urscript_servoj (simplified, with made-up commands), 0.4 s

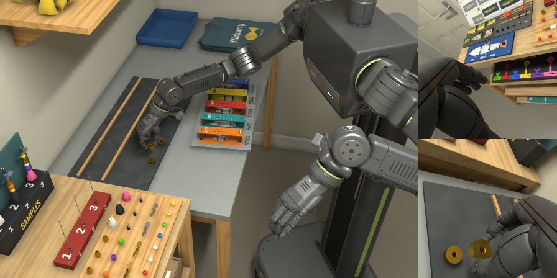R joints 28 30 -29 78 37 -55 2, 596 -241 904, 0 0 -100, 96 28 1, 11, tips 13 23 104, 13 55 105, 5 37 54, -8 34 49, -18 33 45. L joints 117 104 -102 136 -109 77 -137, 380 390 1194, 0 0 -100, -99 -17 0, 81, tips 13 10 103, 18 -89 104, 3 -90 105, -11 -90 102, -24 -88 86. Torso joints 861. Base. Camera 698 927 1963, -19 -72 -67, -96 27 -2
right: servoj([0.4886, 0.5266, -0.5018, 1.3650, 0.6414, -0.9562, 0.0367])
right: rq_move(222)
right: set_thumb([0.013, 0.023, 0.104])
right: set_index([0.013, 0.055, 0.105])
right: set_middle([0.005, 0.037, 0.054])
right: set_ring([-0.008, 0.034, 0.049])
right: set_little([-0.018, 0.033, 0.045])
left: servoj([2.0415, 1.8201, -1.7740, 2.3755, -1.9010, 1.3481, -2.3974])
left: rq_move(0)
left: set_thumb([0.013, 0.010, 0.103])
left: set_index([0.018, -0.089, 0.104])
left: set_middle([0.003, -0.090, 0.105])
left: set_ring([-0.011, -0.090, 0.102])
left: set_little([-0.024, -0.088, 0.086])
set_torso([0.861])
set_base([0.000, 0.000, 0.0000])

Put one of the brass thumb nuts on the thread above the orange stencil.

right: servoj([0.3704, 0.7494, -0.5229, 1.5694, 1.1236, -0.9772, -0.4997])
right: rq_move(255)
right: set_thumb([0.014, 0.035, 0.101])
right: set_index([0.015, 0.044, 0.102])
right: set_middle([0.005, 0.038, 0.052])
right: set_ring([-0.008, 0.035, 0.047])
right: set_little([-0.018, 0.034, 0.044])
left: servoj([2.0410, 1.8182, -1.7747, 2.3747, -1.9026, 1.3476, -2.3964])
